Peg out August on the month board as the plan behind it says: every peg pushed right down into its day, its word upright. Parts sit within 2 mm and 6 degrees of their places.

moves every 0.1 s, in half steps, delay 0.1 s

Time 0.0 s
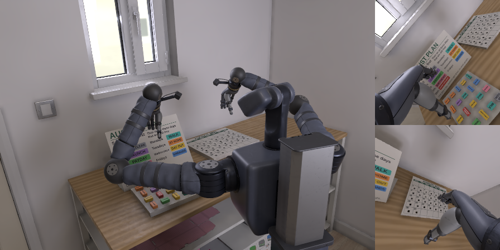C520 R545609599500600500475500597096t515488623i521606624m504606625r487607622l472604602e622596557 L460608529500600500525500403096t515512623i521394624m504394625r487393622l472396602e430619467

hold
R500498500 L500498500
R500490500e500492500 L500490500e500490500
R500480500e500480500 L500480500e500480500
R501472498e502472501 L501472498e500472500
R501466498e502466501 L501466498e498466499
R500458500e500458500 L500458500e499458497
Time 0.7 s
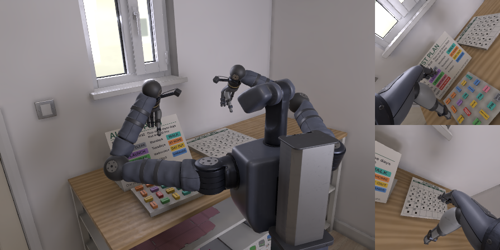C520 R545605599500600500475500597096t515488623i521606624m504606625r487607622l472604602e621592557 L460604529500600500525500403096t515512623i521394624m504394625r487393622l472396602e430616467

R500450500e498452499 L500450500e501452503
R500444500e497448498 L500444500e502450508
R500446500e498450499 L500446500e501452506
R500452500e498454499 L501452498e501452503
R500458500e500458500 L500460500e500458500
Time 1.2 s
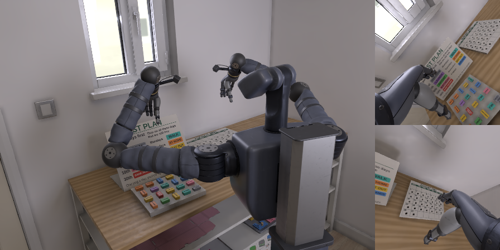C520 R545590599500600500475500597096t515488623i521606624m504606625r487607622l472604602e621577556 L460589529500600500525500403096t515512623i521394624m504394625r487393622l472396602e431600468

R501460498e502460501 L500460500e500460500
R500458500e502458501 L502458501e500456500
R500456500e500456500 L503456499e500454500
R500456500e500456500 L501454498e500456500
R501454498e500456500 L498454499e500456500
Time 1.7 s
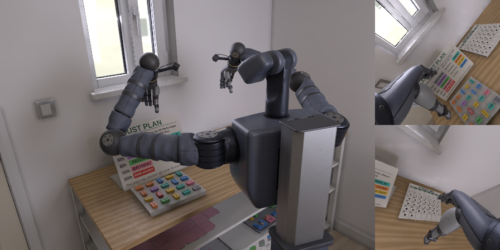C520 R545580599500600500475500597096t515488623i521606624m504606625r487607622l472604602e621568556 L460578529500600500525500403096t515512623i521394624m504394625r487393622l472396602e431591468

R500454500e500454500 L500454500e500456500
R500456500e500454500 L500456500e500454500
R500456500e500456500 L500456500e500456500
R501456498e500456500 L500456500e500456500
R501456498e500456500 L500456500e500456500
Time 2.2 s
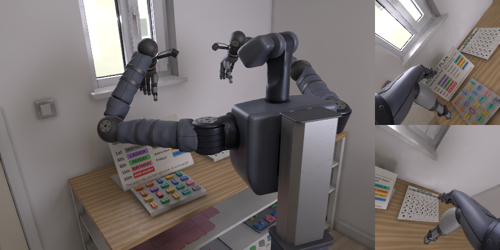C520 R545566599500600500475500597096t515488623i521606624m504606625r487607622l472604602e621553556 L460565529500600500525500403096t515512623i521394624m504394625r487393622l472396602e431576468

R500458500e500458500 L501458498e500458500
R502460501e500460500 L501460498e500460500
R500460500e500460500 L500460500e500460500
R500458500e500458500 L500458500e500460500
R500460500e500460500 L502460501e500460500
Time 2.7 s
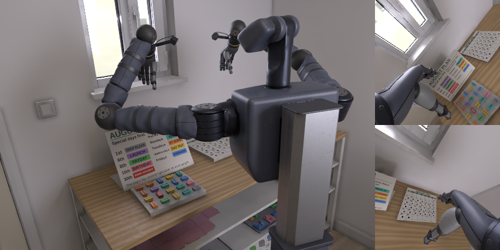C520 R545555599500600500475500597096t515488623i521606624m504606625r487607622l472604602e621542556 L460554529500600500525500403096t515512623i521394624m504394625r487393622l472396602e431565468

R500462500e502462501 L500462500e500462500
R501460498e502460501 L500460500e500460500
R501460498e502458501 L500460500e499458497
R502466501e503462502 L501466498e498460492
R500474500e503472502 L501474498e498470492
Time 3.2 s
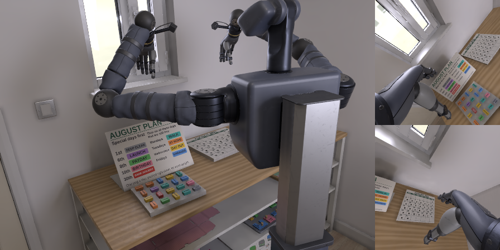C520 R545545599500600500475500597096t515488623i521606624m504606625r487607622l472604602e621533556 L460544529500600500525500403096t515512623i521394624m504394625r487393622l472396602e431556468

R500484500e503480499 L500484500e501482496
Re501490498
hold
hold
hold
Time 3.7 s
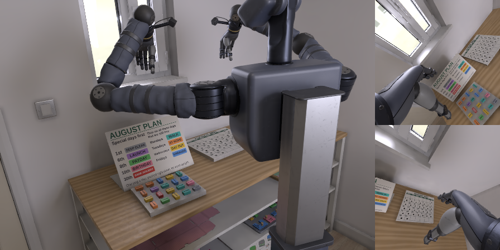C520 R545542599500600500475500597096t515488623i521606624m504606625r487607622l472604602e622528557 L460540529500600500525500403096t515512623i521394624m504394625r487393622l472396602e430552466

hold
B500500498
B500500493
B500500484
B500500474
R506500502 L505498503 B500500464
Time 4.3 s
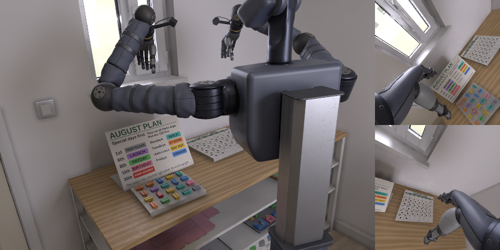C520 R549542599500600500478500597096t515488623i521606624m504606625r487607622l472604602e626528554 L462540532500600500522500403096t515512623i521394624m504394625r487393622l472396602e431552472

B500500456
B500500449
B500500443
R503498499 L503498499 B500500436
B500500431
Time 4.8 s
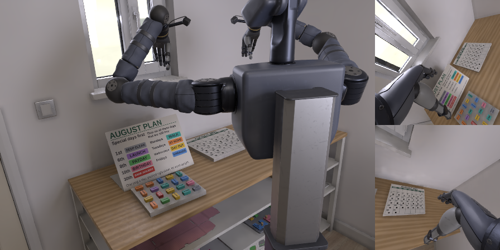C520 R578542601500600500496500600096t515488623i521606624m504606625r487607622l472604602e647528541 L481540551500600500504500400096t515512623i521394624m504394625r487393622l472396602e439552500

B500500426
B500500423
B500500420
B500500418
B500500417
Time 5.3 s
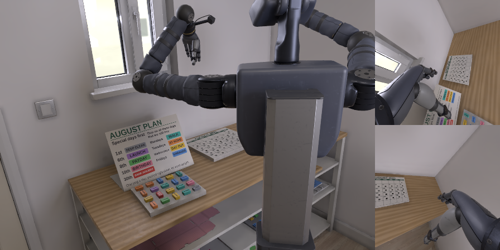C520 R622542592500600500525500597096t515488623i521606624m504606625r487607622l472604602e671528514 L514540572500600500475500403096t515512623i521394624m504394625r487393622l472396602e460552536

B500500418
B500500420
B500500423
B500500427
B500500431
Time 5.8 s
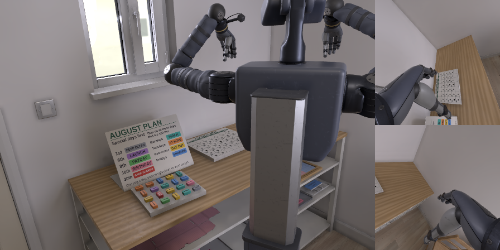C520 R663542570500600500552500585096t515488623i521606624m504606625r487607622l472604602e686528482 L554540583500600500448500415096t515512623i521394624m504394625r487393622l472396602e491552564

B500500437
B500500443
B500500450
L498500501 B500500458
R496500502 B500500467
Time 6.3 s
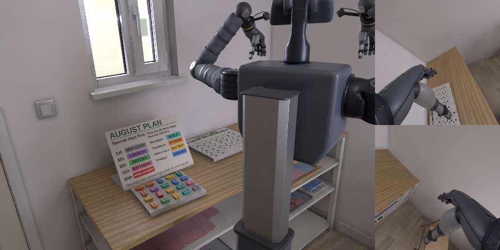C520 R688542547500600500570500572096t515488623i521606624m504606625r487607622l472604602e691528457 L584540583500600500430500428096t515512623i521394624m504394625r487393622l472396602e517552578

L496500502 B500500475
B500500484
R496498502 L496500500 B500500493
B506500499
B517500501
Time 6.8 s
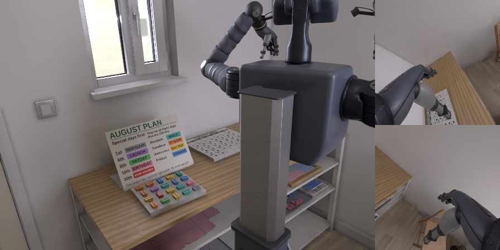C520 R694542539500600500574500567096t515488623i521606624m504606625r487607622l472604602e691528451 L593540582500600500426500433096t515512623i521394624m504394625r487393622l472396602e524552580

B529500501
R512508509 B540500500
B550500500
B557500500
B561500501
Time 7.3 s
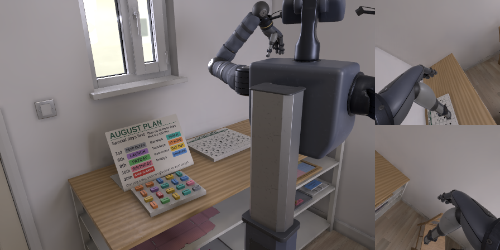C520 R709541553500600500574500567096t515488623i521606624m504606625r487607622l472604602e709528467 L607540595500600500426500433096t515512623i521394624m504394625r487393622l472396602e541552596

B561500501
B559500500
B554500500
B547500500
B537500500
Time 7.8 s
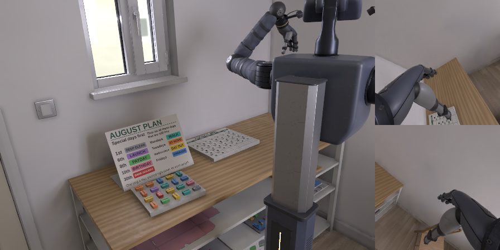C520 R732542574500600500574500567096t515488623i521606624m504606625r487607622l472604602e731528488 L631540617500600500426500433096t515512623i521394624m504394625r487393622l472396602e563552616

B526500500
B513500500
B503500504
B499500512
B499500524
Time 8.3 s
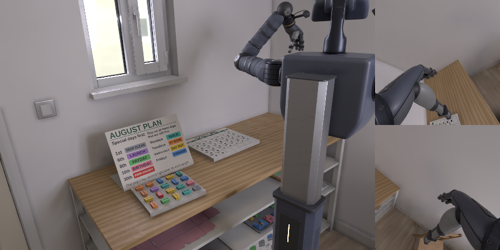C520 R739542581500600500574500567096t515488623i521606624m504606625r487607622l472604602e736528494 L637540623500600500426500432096t515512623i521394624m504394625r487393622l472396602e567552620

R497500504 L496500502 B499500536
B500500547
B500500555
L496500502 B500500562
R495496498 B500500569
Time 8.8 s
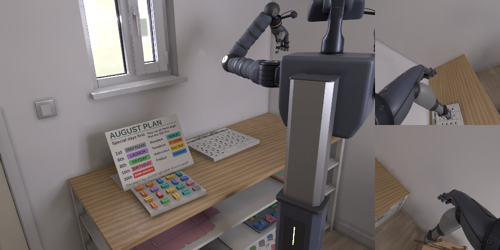C520 R721542600500600500562500579096t515488623i521606624m504606625r487607622l472604602e733528516 L614540625500600500438500421096t515512623i521394624m504394625r487393622l472396602e543552609

L494498495 B500500574
B500500577
B500500578
B500500578
R500500498 B500500576
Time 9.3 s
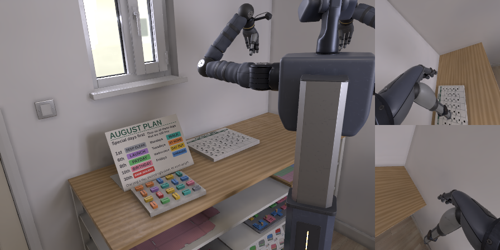C520 R689541623500600500540500592096t515488623i521606624m504606625r487607622l472604602e723528542 L579540620500600500460500408096t515512623i521394624m504394625r487393622l472396602e517552589

B500500573
B500500567
B500500559
L504500501 B500500551
B500500542
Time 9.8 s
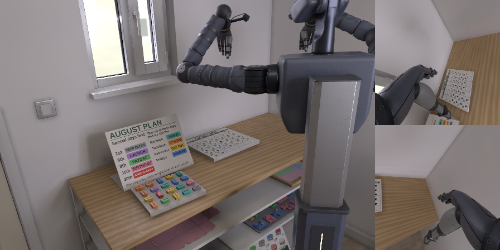C520 R648541638500600500513500599096t515488623i521606624m504606625r487607622l472604602e702528571 L543540604500600500487500401096t515512623i521394624m504394625r487393622l472396602e492552556

R506500499 B500500531
B500500520
L504498501
R504500499 L506498502
hold
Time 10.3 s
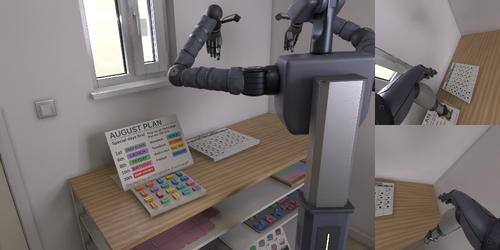C520 R635541640500600500504500600096t515488623i521606624m504606625r487607622l472604602e697528577 L534540598500600500496500400096t515512623i521394624m504394625r487393622l472396602e488552548

hold
R500500500
hold
hold
hold
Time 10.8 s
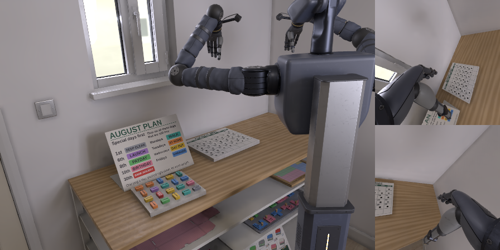C520 R636541640500600500505500600096t515488623i521606624m504606625r487607622l472604602e697528577 L535540598500600500496500400096t515512623i521394624m504394625r487393622l472396602e488552548

hold
E507501
E529506
E562513
E592520
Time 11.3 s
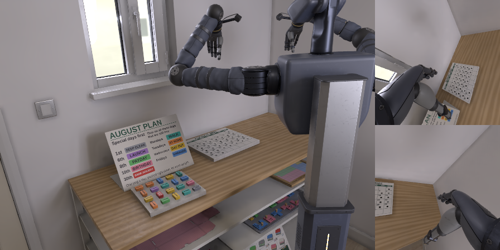C520 R636541640500600500505500600096t515488623i521606624m504606625r487607622l472604602e697528577 L535540598500600500496500400096t515512623i521394624m504394625r487393622l472396602e488552548

E608523
E604522
E581517
hold
hold
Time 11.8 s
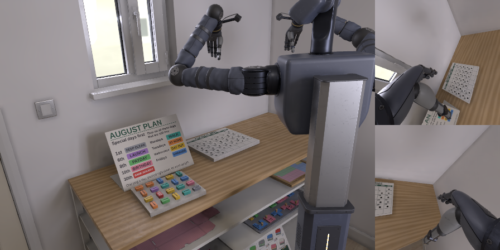C520 R636541640500600500505500600096t515488623i521606624m504606625r487607622l472604602e697528577 L535540598500600500496500400096t515512623i521394624m504394625r487393622l472396602e488552548

hold
hold
hold
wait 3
Li501500500r500505501
Lm501500500r500528499l501515506
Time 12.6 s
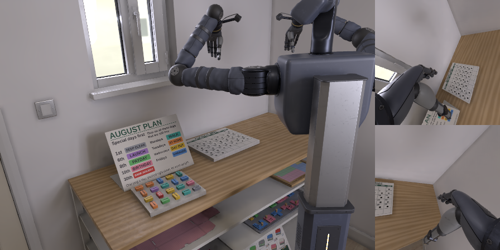C520 R636541640500600500505500600096t515488623i521606624m504606625r487607622l472604602e697528577 L535540598500600500496500400096t515512623i521394624m504394625r487394622l472396602e488552548

Li502500500m502500500r501559478l505546502
Lr502557452l507562477
Lr503531449l505544453
Ll502515461
Ll500500480
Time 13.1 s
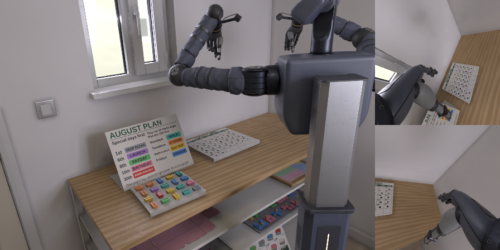C520 R636541640500600500505500600096t515488623i521606624m504606625r487607622l472604602e697528577 L535540598500600500496500400096t515512623i523394624m506394625r490460569l478462566e488552548

hold
Lr500500499l501500498
L500502500l501500499
L500506503
L499510508500498497500e498514501
L497514512e500520503
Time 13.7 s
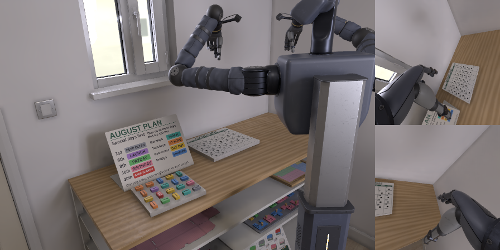C520 R636541640500600500505500600096t515488623i521606624m504606625r487607622l472604602e697528577 L535541599500600500496500400096t515512623i523394624m506394625r490460566l479461560e488553548

Re502502499 L495520514500498497500e500520500
L492524516501496494500e500524497
L492528519501496494500e499528496
L490534520501494494500e498534494
L489538521501492494500e498534491
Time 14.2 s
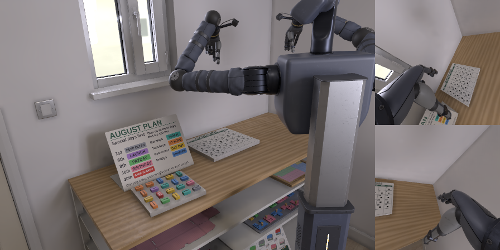C520 R636541640500600500505500600096t515488623i521606624m504606625r487607622l472604602e697528577 L533547603505600501499501400096t515512623i523394624m506394625r490460566l479461560e487560547

L484542522502492493500e499540488
L482544522502492493500e497540482
L476548518502490496500e498542484
L473550518502488496500e498542478
L471554515500488497500e498542474
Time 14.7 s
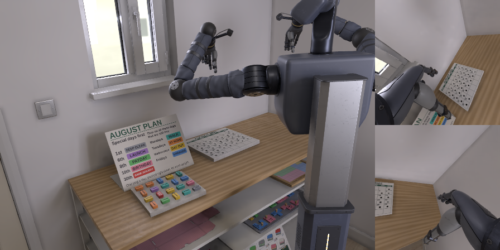C520 R636541640500600500505500600096t515488623i521606624m504606625r487607622l472604602e697528577 L529558609510599502506502400096t515512623i523394624m506394625r490460566l479461560e487569544

L467554513502488499500e497538470
L465554510502486499500e496540465
L461552505500486500500e496534465
L458552502501486502500e496530462
L457552500501486504500e495530458
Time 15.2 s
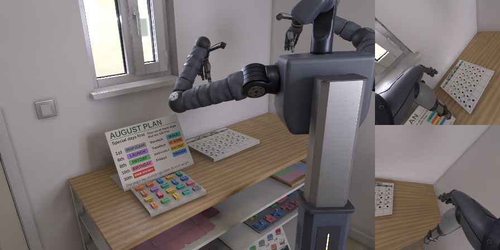C520 R636542640500600500505500600096t515488623i521606624m504606625r487607622l472604602e697528577 L518574612512599505520502402096t515512623i523394624m506394625r490460566l479461560e486581534

L456548496501486504500
L458544492499486506500
L459540489501486507500e496514462
L459538489501488507500e495510461
L461532489501490507500e496510462
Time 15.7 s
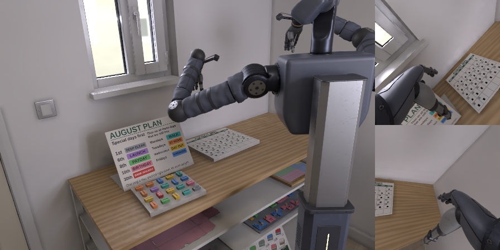C520 R636541640500600500505500600096t515488623i521606624m504606625r487607622l472604602e697528577 L508585611507600506531504405096t515512623i523394624m506394625r490460566l479461560e485586525

L465528487499490508500e497508467
L469524486499492508500e498500474
L473520488499494508500e496500475
L478514492499494506500e497500480
L484510492501496504500e499500486
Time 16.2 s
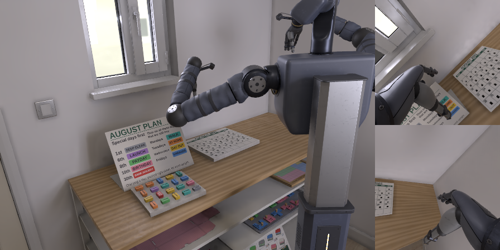C520 R636541640500600500505500600096t515488623i521606624m504606625r487607622l472604602e697528577 L498593608500600507538506408096t515512623i523394624m506394625r490460566l479461560e485587516

L488508494500498503500e499500488
L492504496500498503500
hold
L502500499
hold
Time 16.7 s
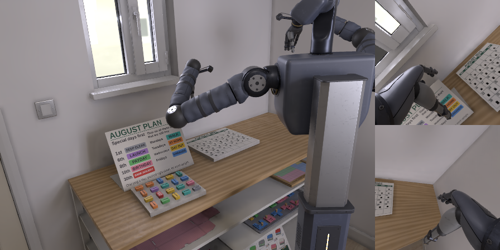C520 R636541640500600500505500600096t515488623i521606624m504606625r487607622l472604602e697528577 L495594606497600507540507409096t515512623i523394624m506394625r490460566l479461560e484588514

hold
L498504491499496498500t500496501i500507501m500504500
L494510479499490498500t500488501i500515501m500512500
L491522459500482500500i500514500m500512500
L487530441500478500500t500488500i501511500m500512500
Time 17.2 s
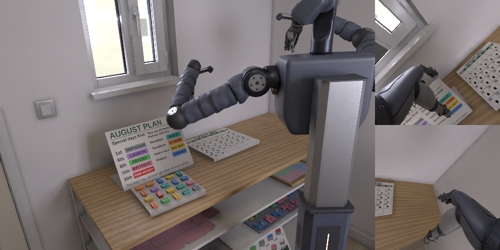C520 R636541640500600500505500600096t515488623i521606624m504606625r487607622l472604602e697528577 L494596603497600506545507411084t515504624i523407626m506402625r490460566l479461560e486592511

L480540425500480500500t500488500i501512500m500512500
L472546415498484501500t500487500i500513500m500512500
L467550412498494501500t500487500i500512500m500512500
L464548411498504501500t500489500i500511500m500512500
L461550414500514500500t500490500i500505500m500511500
